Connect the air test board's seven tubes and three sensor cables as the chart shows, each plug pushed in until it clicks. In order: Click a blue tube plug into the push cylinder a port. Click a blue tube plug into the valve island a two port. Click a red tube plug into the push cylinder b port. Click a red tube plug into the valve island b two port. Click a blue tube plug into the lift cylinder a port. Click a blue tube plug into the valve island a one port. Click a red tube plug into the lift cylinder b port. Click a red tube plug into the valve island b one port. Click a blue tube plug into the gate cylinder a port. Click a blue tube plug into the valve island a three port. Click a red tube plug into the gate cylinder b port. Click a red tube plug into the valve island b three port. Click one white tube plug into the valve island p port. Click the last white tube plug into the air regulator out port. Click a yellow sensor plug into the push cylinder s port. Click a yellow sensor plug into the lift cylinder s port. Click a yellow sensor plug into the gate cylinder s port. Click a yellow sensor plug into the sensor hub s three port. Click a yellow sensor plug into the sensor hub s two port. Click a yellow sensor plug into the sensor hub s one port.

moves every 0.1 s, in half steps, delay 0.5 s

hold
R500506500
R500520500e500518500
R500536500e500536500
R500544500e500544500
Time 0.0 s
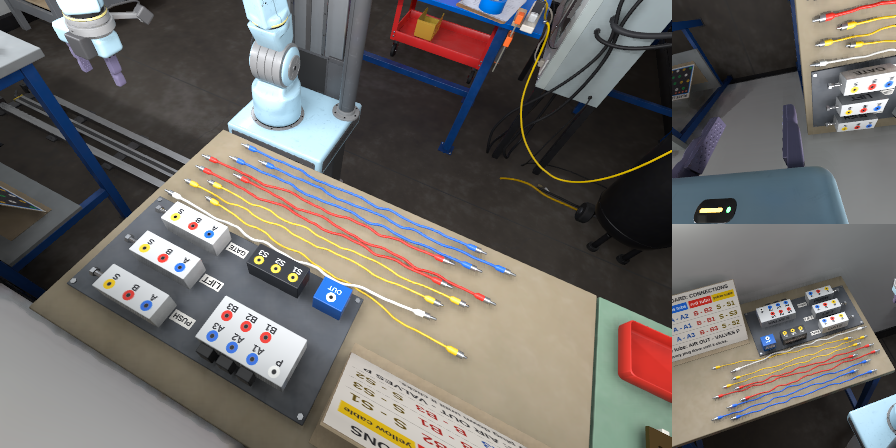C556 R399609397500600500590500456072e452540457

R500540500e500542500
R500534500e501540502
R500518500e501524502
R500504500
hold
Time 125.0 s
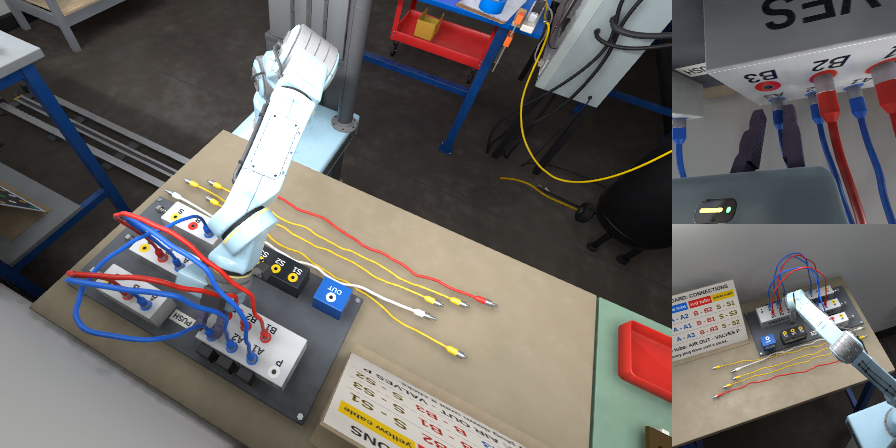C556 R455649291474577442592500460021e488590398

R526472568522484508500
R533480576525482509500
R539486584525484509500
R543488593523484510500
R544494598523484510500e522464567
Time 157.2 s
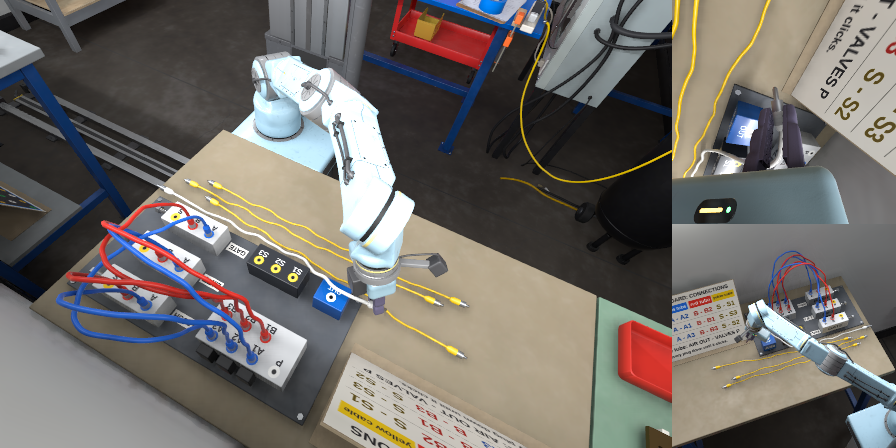C556 R521639300514595474527471408012e500607392

R456494486491482530500
R455498485489482532500
R457496488488480530500
R458498485488480530500e523488520
R455504479489480532500
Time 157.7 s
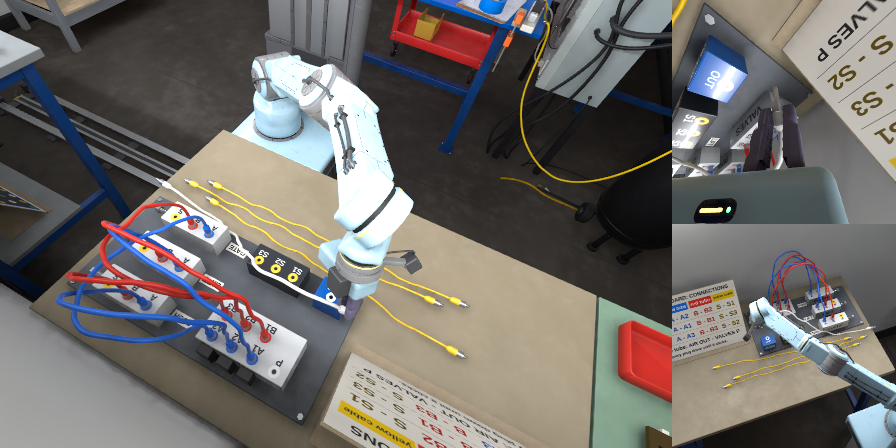C556 R508635296493593465553474419012e500605393

R458508472490480529500
R456514461490482526500
R458520454490484523500
R465524453492488519500
R474520462493492513500
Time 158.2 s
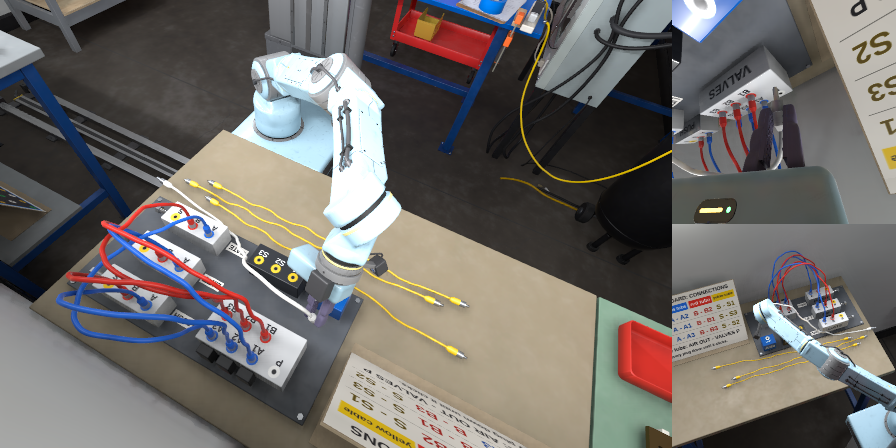C556 R496635292474584453573485433012e504602397

R486518476496496508500
R493512488
R498504497
R500504500
R501504502500498500500
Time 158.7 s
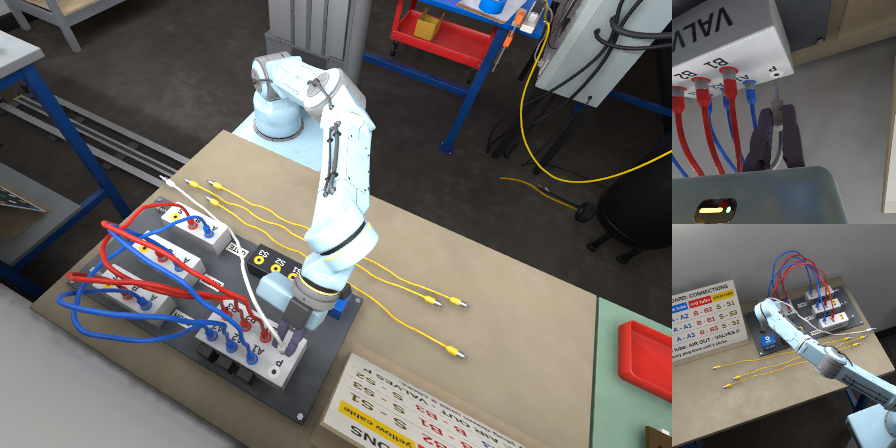C556 R485639282464574442584498446012e503607393

hold
R500500500500500500500
hold
hold
R497502492
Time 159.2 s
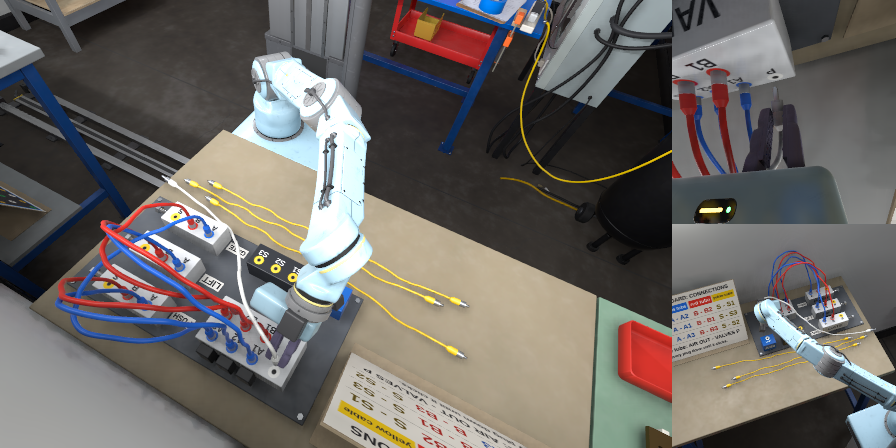C556 R483642279463572441585500447012e501611391

R493506488
R493510488
R495510494
R498512497
R499514498
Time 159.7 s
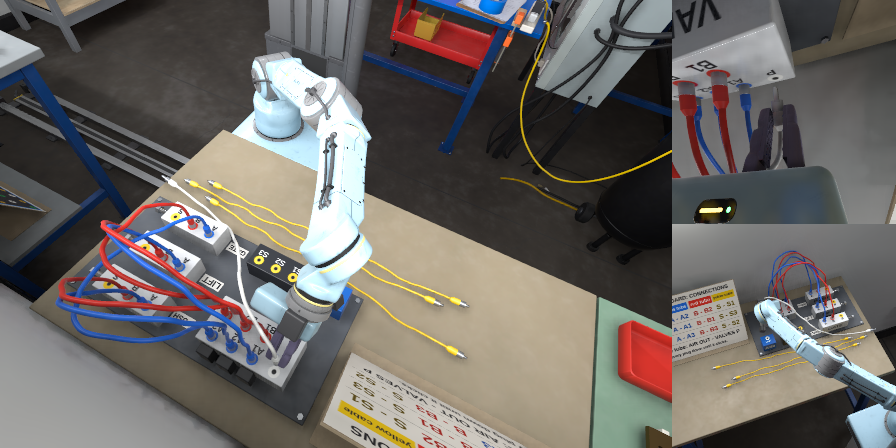C556 R483642279463572441585500447012e501610391

R500516500
R502518499
R502522499
R500524500
R500524500
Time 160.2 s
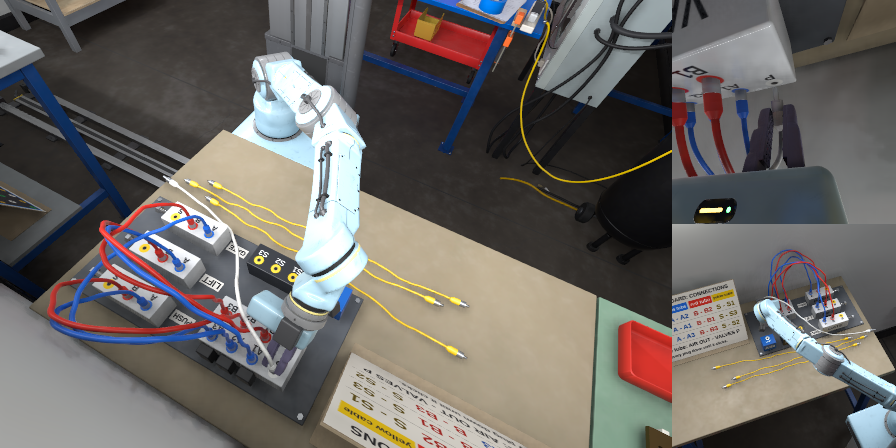C556 R482645277463572441585500447012e499613388

R499526498
hold
hold
hold
R500508500502500499515
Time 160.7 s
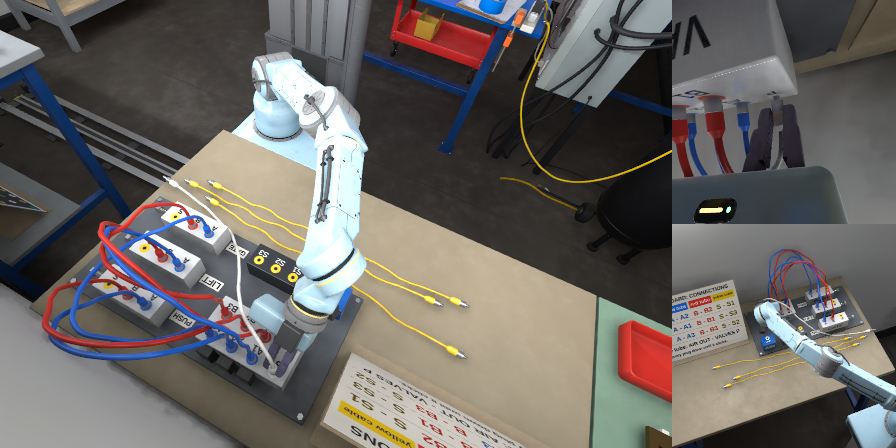C556 R482648277463571440585500447012e501614389

R500502500500500500509
R499496498
R500494500
R502496503
R506494508500500500503
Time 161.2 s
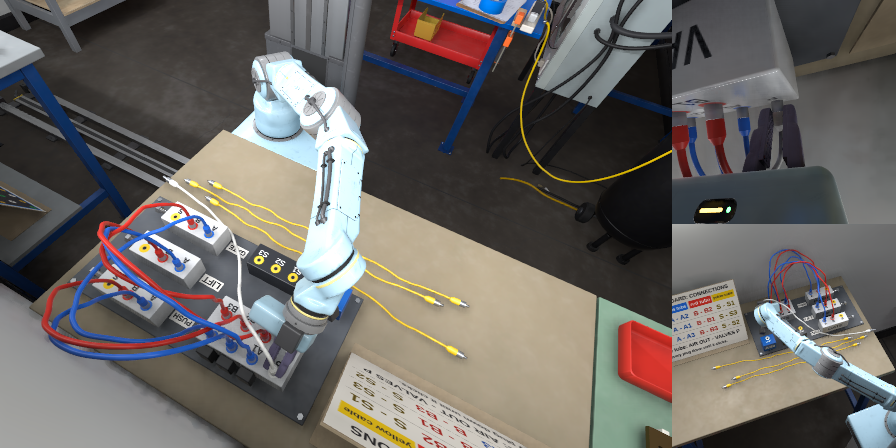C556 R482649277463571440585500447012e501615389

R514488517
R521482527503498500504
R526472538507496502500
R527470547511492504500
R530470553516488508500
